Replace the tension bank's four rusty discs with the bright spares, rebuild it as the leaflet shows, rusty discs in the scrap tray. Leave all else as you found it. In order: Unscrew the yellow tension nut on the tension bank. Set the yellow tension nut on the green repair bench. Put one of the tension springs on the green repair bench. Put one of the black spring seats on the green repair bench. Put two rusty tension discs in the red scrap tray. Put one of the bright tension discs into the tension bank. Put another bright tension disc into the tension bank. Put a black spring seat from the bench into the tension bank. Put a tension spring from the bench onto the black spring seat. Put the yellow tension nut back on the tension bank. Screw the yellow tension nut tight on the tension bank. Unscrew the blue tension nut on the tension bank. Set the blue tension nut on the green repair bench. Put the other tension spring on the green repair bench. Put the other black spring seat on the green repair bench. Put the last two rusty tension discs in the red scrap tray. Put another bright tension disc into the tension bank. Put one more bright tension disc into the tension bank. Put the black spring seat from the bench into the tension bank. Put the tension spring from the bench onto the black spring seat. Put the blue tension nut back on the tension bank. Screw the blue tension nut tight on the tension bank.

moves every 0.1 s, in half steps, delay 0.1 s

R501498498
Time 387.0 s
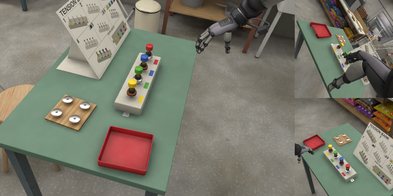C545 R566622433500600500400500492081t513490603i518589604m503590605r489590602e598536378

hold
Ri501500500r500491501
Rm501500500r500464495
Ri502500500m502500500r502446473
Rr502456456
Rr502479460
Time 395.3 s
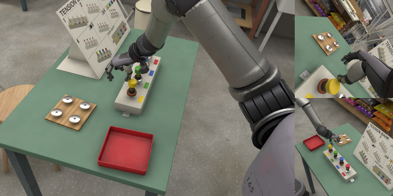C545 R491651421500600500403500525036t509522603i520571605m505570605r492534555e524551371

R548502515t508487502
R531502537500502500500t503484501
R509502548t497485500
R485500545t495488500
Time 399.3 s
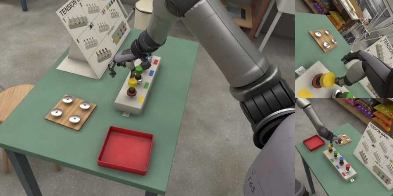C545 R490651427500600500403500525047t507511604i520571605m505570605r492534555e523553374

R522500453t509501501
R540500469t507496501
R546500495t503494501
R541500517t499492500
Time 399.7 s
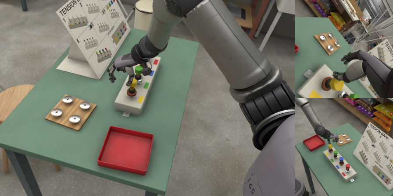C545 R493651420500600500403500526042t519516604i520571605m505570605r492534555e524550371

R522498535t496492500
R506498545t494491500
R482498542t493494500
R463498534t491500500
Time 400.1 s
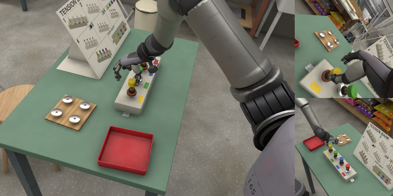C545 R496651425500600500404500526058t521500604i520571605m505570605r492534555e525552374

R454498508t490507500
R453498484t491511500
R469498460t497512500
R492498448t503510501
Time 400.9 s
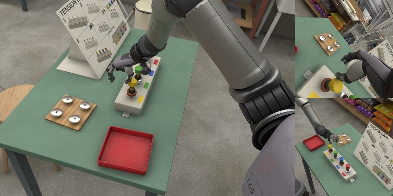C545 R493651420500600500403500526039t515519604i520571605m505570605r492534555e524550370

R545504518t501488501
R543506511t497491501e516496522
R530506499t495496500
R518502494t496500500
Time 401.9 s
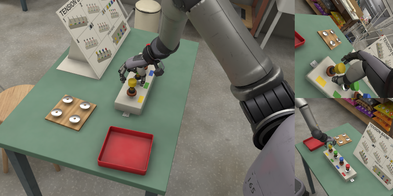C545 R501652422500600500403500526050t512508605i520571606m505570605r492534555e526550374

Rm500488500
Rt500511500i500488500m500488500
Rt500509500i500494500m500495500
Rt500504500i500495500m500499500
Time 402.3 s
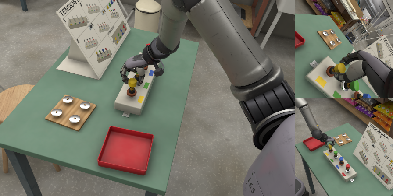C545 R501652422500600500403500526025t513519605i520558606m505558606r492534555e526550374

Rt500502499i500497499m500497499
Rt501509497i499494498m500494497r500501498
Rt502515495i499491497m500491496r500500497
Rt502516496m500491497
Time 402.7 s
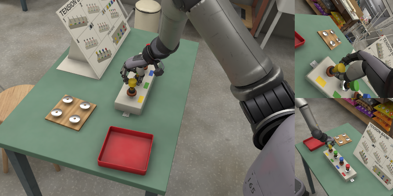C545 R500652422500600500403500526023t512520604i520556605m505556605r492534554e526550374

R503494497t502517495i499491497r500500498
R503480497r500500498
R505464497i498491498r500500498
R516460487m500491497r500500498
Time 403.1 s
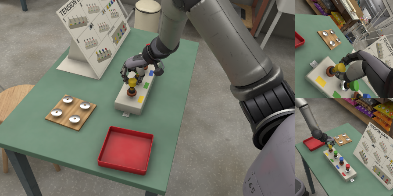C545 R501651422500600500403500526022t513521604i521556605m505556605r492534552e527548373

R534468476
R561494460t501516496r500500498
R582522444
R596550438
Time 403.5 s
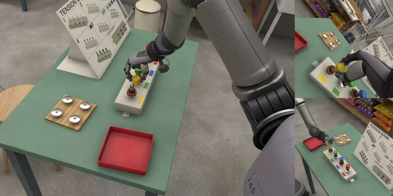C545 R505647419500600500403500526022t513521604i520556606m506556605r492534550e529545370

R595570436r500501498
R583594447
R564608457
R543612471
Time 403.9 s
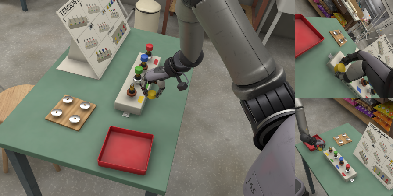C545 R520659409500600500403500526022t513521604i520556606m506556605r492535547e528551378

R526602483t502517495r500501499
R512580492
R507558495
R503536497
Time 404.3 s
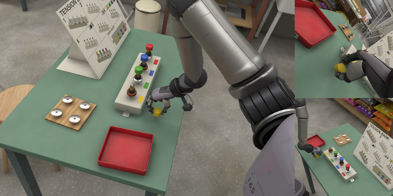C545 R524674406500600500403500526022t513521604i520556606m506556605r492536547e526563388

hold
hold
hold
hold
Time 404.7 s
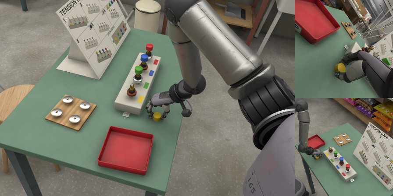C545 R525678406500600500403500526022t513521604i520556606m506556605r492536546e526565389

Rt501513497i499493498m499494498
Rt500504499i500498499m500498499
Rt500499500i500501500m500501500
Rt500498500i500502500m501502500
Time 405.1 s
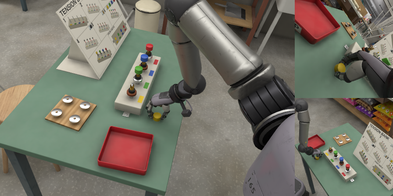C545 R525678406500600500403500526024t513520604i520557605m505557605r492536546e526565389

Rt500497500i500503500m500503500
Rt500496500i500504500m500504500
Rt500496500i500506500m500505500r500499504
Rt500498500i500504500m500504500r500498506
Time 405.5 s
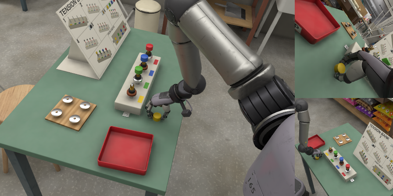C545 R525678406500600500403500526032t512516604i520561606m506561605r492535547e526565389

Rr500498507
hold
R498494499r500500503
R498476499
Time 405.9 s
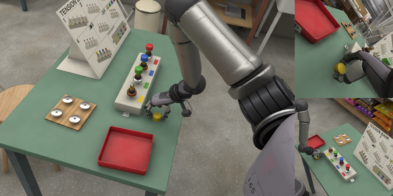C545 R524678406500600500403500526035t512515604i520563606m506563605r492533554e526565389

R497452500
R490418505r500500501
R478392513
R456380526
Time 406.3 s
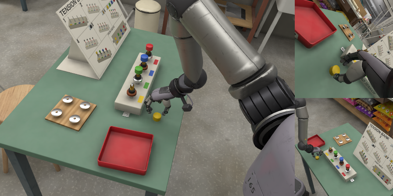C545 R523668407500600500403500526035t512515604i520563606m506563605r492534555e526556383

R440382538
R428396546
R424412551
R420436553
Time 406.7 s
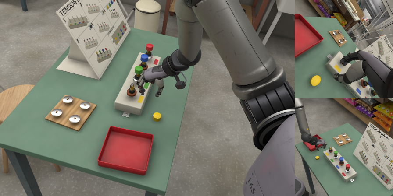C545 R515653413500600500403500526035t512515604i520563606m506563605r492534555e529547374

R419460551
R433504540
R452542528
R474564515
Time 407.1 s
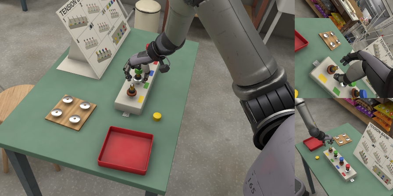C545 R502649421500600500403500526035t512515604i520563606m506563605r492534555e528547372

R489564506
R497544500
hold
hold
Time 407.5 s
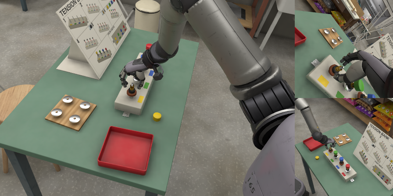C545 R501657422500600500403500526035t512515604i520563606m506563605r492534555e526552377

R501502498
hold
hold
hold
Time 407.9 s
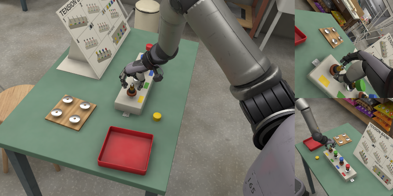C545 R501658422500600500403500526035t512515604i520563606m506563605r492534555e526553377

hold
Rt500505500i500494500m500495500
hold
Rt500505500i500494500m500495500
Rt500504500i500494500m500495500
Rt500504500i500494500m500495500
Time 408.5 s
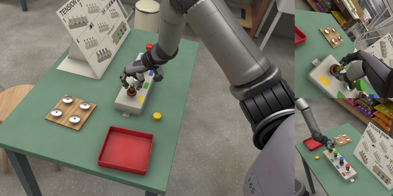C545 R501658422500600500403500526025t513520604i520557606m506558605r492534555e526553377

Rt500504500i500494500m500495500
Rt500504500i500494500m500494500
Rt500504500m500495500
Rt500504500m500495500
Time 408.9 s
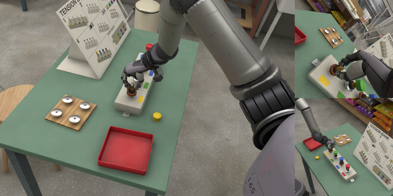C545 R501658422500600500403500526014t513524604i520550606m506552606r492534555e526553377

Rt500505500
Rt500501500i499498500m500499500
Rt500504499i499496499m499497499
Rt501508497i499494498m499495497r500500497
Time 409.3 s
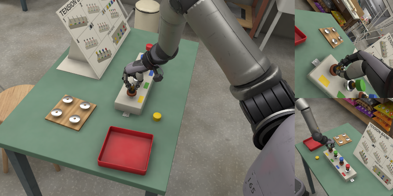C545 R501658422500600500403500526010t513526605i520549606m506549606r492534555e526553377

hold
R501488498t500508498m500495498
R501468498t500506498i499496499m500497499r500500498
R500446497t500506499r500500498
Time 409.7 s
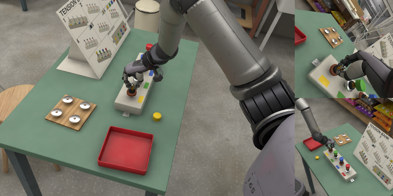C545 R501657422500600500403500526007t512527604i520547605m505548605r492534553e526552377

R500430497r500500498
R508432497r500501498
R521446497
R545478494t502507498
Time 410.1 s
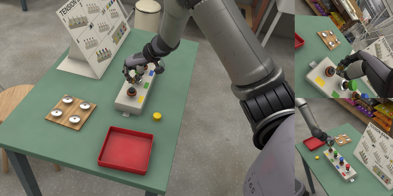C545 R501648422500600500403500526007t512527605i520546606m505548605r492534550e529546372

R572516491r500501499
R591548489t502508498
R605570488r500501499
R603588488m500496499
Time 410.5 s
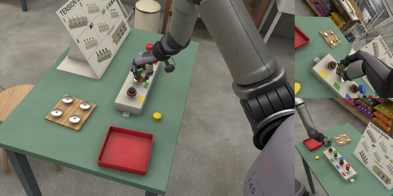C545 R512650421500600500403500526007t512528604i520547606m505548605r492535549e531547376

R594602489i499495498r500500499
R572608491
R548604494
R528588495
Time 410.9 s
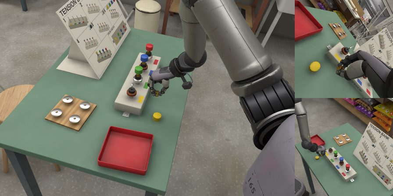C545 R525666419500600500403500526007t512527605i520546605m505548606r492536548e532557390

R514568496t501509497m500496498
R505546497r500501499
hold
hold
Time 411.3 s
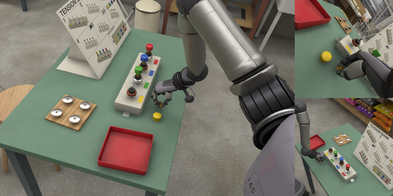C545 R528677419500600500403500526006t512528604i521546605m505548605r492536547e533565396

hold
R501500498
hold
hold
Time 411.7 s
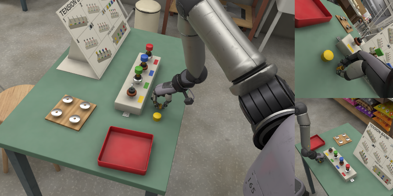C545 R528677419500600500403500526006t512528604i521546605m505548605r492536547e533565396

Rt501504499i499498499m500498499
Rt500501500i500500501m500500501
Rt500499500i500502500m500502500
Rt500497500i500503500m500503500
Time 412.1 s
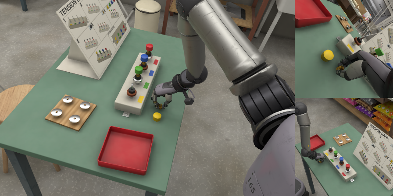C545 R528677419500600500403500526009t512527604i521547606m505549606r492536547e533565396

Rt500496499i500504499m500504499
Rt500492500i500511500m500509500r500499502
Rt501489500i500514500m500513500r500498505
Rt501493501r500498506
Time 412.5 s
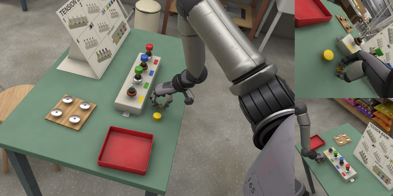C545 R528677419500600500403500526025t512519604i521557606m505557606r492535549e533565396

Rr500499505
Rt500499500r500499504
Ri499500500
hold
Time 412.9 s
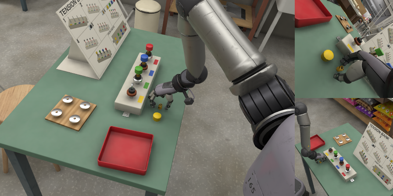C545 R528677419500600500403500526035t513516605i520563606m505564606r492534555e533565396

R498486499
R498466499
R493434499e499448462
R480402499e498424438
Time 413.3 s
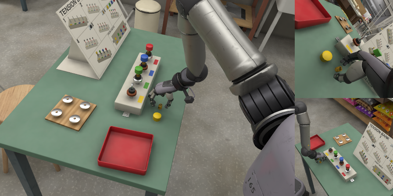C545 R528673419500600500403500526035t513516604i520563606m505564606r492534555e533562393

R459384502
R436378503
R420388507
R410404507
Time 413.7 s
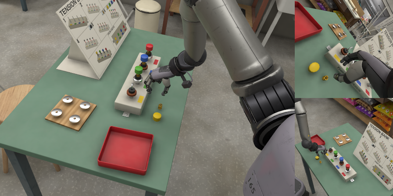C545 R519656420500600500403500526035t513516604i520563606m505564606r492534555e532549380

R406430508
R406462508
R418504506
R441548504
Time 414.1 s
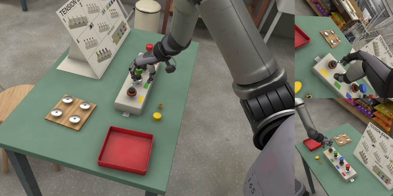C545 R505648421500600500403500526035t513516604i520563606m505564606r492534555e530546373

R465574501
R483578501
R494560500
R500536497
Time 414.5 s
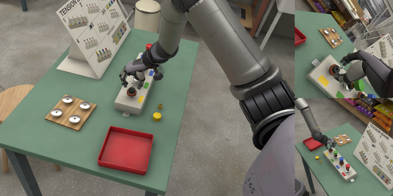C545 R501659422500600500403500526035t513516604i520563606m505564606r492534555e526553378

hold
hold
hold
hold
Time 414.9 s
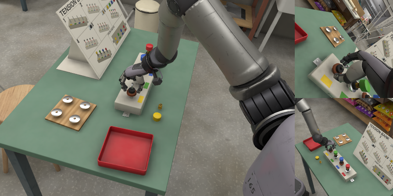C545 R501661422500600500403500526035t513516604i520563606m505564606r492534555e525555379

Rt500504500i500495500m500495500
Rt500511500i500489500m500488500
Rt500505499i500497499m500497499
Rt500502500i500496499m500497499
R501498498i500498500m500497499
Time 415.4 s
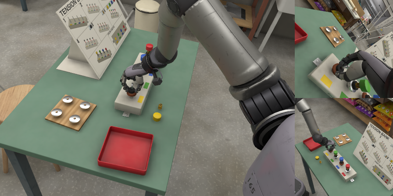C545 R501661422500600500403500526023t513522604i520556605m505558605r492534555e525555379

Rt500505499i500495499m500495499
Rt501510498i500494499m500494499r500500498
Rt501500500i501500500m500499500r500500501
Rt501503500i500498500m500499500r500501500
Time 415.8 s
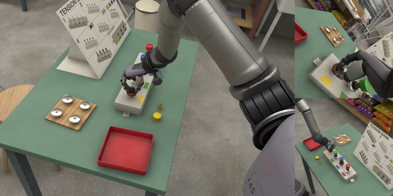C545 R501661422500600500403500526018t513523604i520553605m505554605r492534554e525555379

Rt501508498i499496499m500496498r500501498
R501496498t501512497i499494498m500495498r500500497
R501480498r500500498
R501462498t500512497i499494498m499494498r500500498
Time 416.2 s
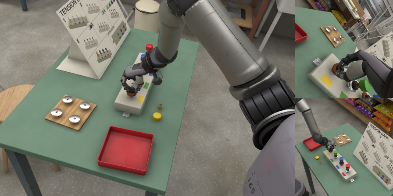C545 R501661422500600500403500526017t513524604i520553605m506554605r492534553e525555379

R501444498r500500498
R501434498r500500498
R501430498r500500498
R506434500
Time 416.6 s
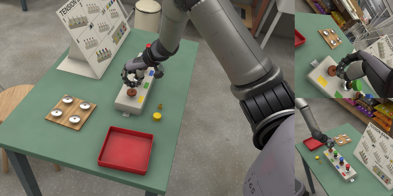C545 R501652422500600500403500526016t513524604i520552605m505554605r492534550e528549374

R524454505r500501498
R548480512
R575512523
R597540531r500501498
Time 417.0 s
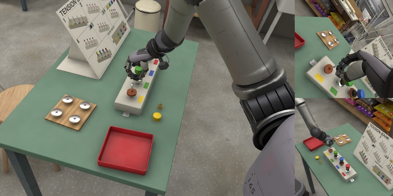C545 R506647423500600500403500526016t512524604i520552605m505554605r492535548e531546374

R610562535
R613576534e531550593
R603592531e533564600
R587604525
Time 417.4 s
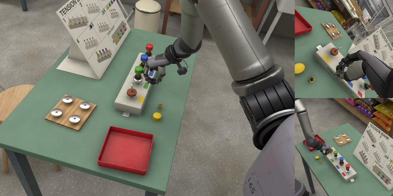C545 R523658429500600500403500526016t512524604i520552605m505554605r492536547e535552387

R562606517
R539598510
R519578503
R507558501
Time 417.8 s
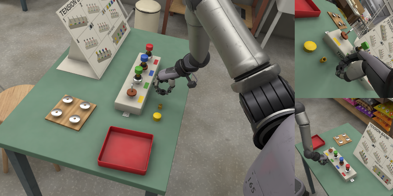C545 R531674432500600500403500526016t512524604i520552605m505554605r492536547e539564399

R503536497
R501518498
hold
hold
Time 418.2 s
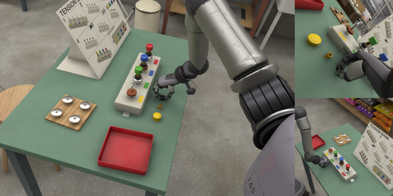C545 R531678432500600500403500526016t512524604i520552605m505554605r492536547e540567402

hold
Rt501509498i499496499m500496499
Rt500503500i500498500m500498500
Rt500499500i500501500m500501500
Rt500498500i500502500m500502500
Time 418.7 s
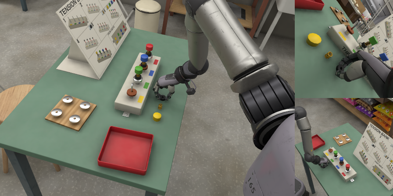C545 R531678432500600500403500526018t512523605i520553605m505554605r492536547e540567402

Rt500497500i500504500m500503500
Rt500496500i500504500m500504500
Rt500489500i500511500m500511500r500499504
Rt501489500i500510500r500498505
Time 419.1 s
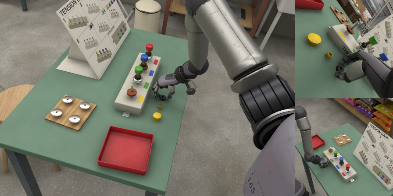C545 R531678432500600500403500526028t512518604i520559605m505560605r492536547e540567402

Rt501492500i500508500r500498506
Rt500498500r500499505
hold
Rr500500502
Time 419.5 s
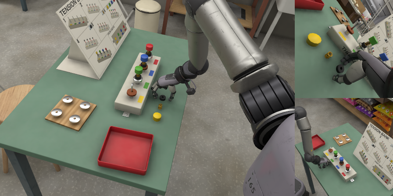C545 R531678432500600500403500526042t512511605i520566605m505567605r492534554e540567402

R500496497m501500500
R500480497r500500501
R497458497
R481428491
R461408484e480430440
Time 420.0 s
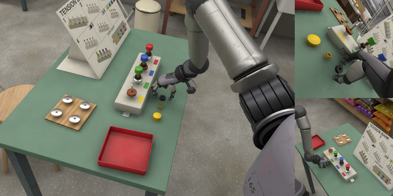C545 R531675432500600500403500526042t512512605i520567605m506567605r492534555e538564399

R437394478
R424392471
R416392469
R411396468
